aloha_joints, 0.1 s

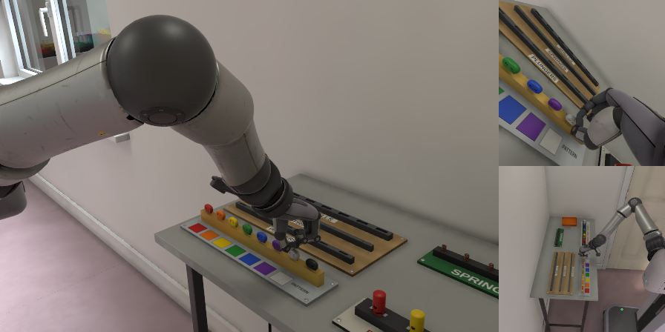R joints 139 58 13 122 44 35 -93, 471 -241 828, 1 0 -100, 100 -4 1, 0, tips 14 33 91, 16 44 92, 5 37 62, -8 34 55. Torso joints 717. Base. Camera 8 -771 1265, 54 75 -38, 80 -60 -5
[2.420, 1.007, 0.229, 2.130, 0.765, 0.607, -1.618, 0.00, 0.014, 0.033, 0.091, 0.016, 0.044, 0.092, 0.005, 0.037, 0.062, -0.008, 0.034, 0.055, 0.717, 0.000, 0.000, 0.000]

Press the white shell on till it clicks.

[2.383, 1.015, 0.249, 2.121, 0.738, 0.612, -1.605, 0.00, 0.015, 0.036, 0.090, 0.017, 0.040, 0.090, 0.005, 0.037, 0.060, -0.008, 0.034, 0.053, 0.717, 0.000, 0.000, 0.000]
